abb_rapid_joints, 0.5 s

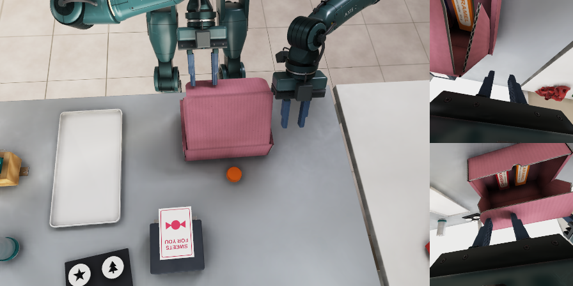R joints 53 19 -74 117 11 -101 76, 469 -23 967, 73 -1 -68, 1 100 0, 40. L joints 67 41 -77 98 45 -71 59, 581 182 937, 55 -1 -84, 2 100 0, 30. Torso joints 432. Base. Camera 907 -75 1635, -38 9 -92, 10 99 5
T_ROB_R: MoveAbsJ [52.8,18.9,-73.6,117.4,11.0,-100.9,76.4], vmax, fine, tool0;
T_ROB_R: g_MoveTo 40.2;
T_ROB_L: MoveAbsJ [67.4,41.3,-77.0,98.2,45.2,-71.1,58.5], vmax, fine, tool0;
T_ROB_L: g_MoveTo 30.3;
Set_torso [431.6];
Set_base [0.0,0.0,0.0];

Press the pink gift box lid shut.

T_ROB_R: MoveAbsJ [52.8,19.0,-73.7,117.2,10.9,-100.6,76.4], vmax, fine, tool0;
T_ROB_R: g_MoveTo 40.3;
T_ROB_L: MoveAbsJ [73.6,15.5,-76.7,62.1,63.9,-81.4,45.2], vmax, fine, tool0;
Set_base [-0.1,0.2,0.0];
